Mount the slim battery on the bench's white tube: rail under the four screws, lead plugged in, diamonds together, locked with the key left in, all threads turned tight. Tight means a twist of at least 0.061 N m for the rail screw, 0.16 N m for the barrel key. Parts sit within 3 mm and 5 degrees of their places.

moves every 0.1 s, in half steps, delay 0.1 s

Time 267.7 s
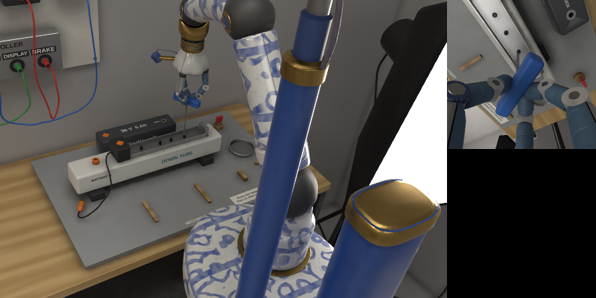C537 R496683544500600501526499596009t500482645i505508642m495508642e524591473

R496494500498384501500
R495494498500382500500
R495494498500382500500
R496494497500384500500
R498494496500382500500
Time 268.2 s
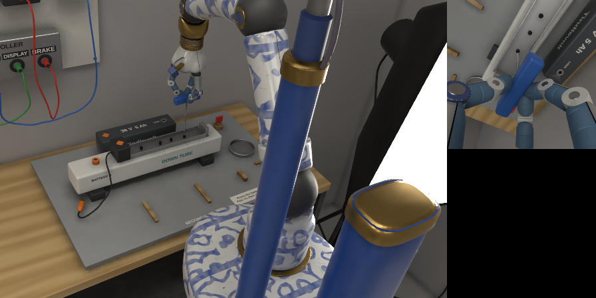C537 R495681544498600501425498566009t500482645i505508642m495508642e529590475

R497494495500382500500e511500503
R499494494500384500500
R500494496500384500500
R503492496500384500500
R503494496500384500500
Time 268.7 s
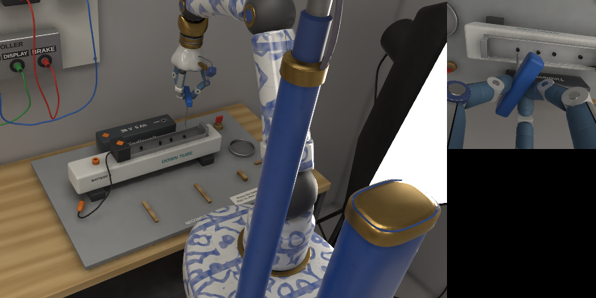C537 R495680543498600499404498472009t500482645i505508642m495508642e532590476

R503494496500382500500
R503494496499382498500
R505494497500382500500
R506494499500390500500
R504496498500432500500
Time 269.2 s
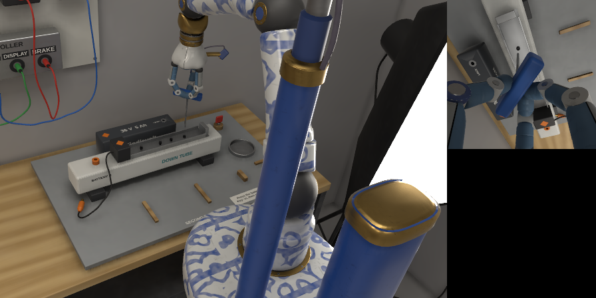C537 R496678542500600498483498401009t500482645i505508642m495508642e537590478

hold
R500500500
R500500500500500500500
hold
R500500500
R500510500
R500524500
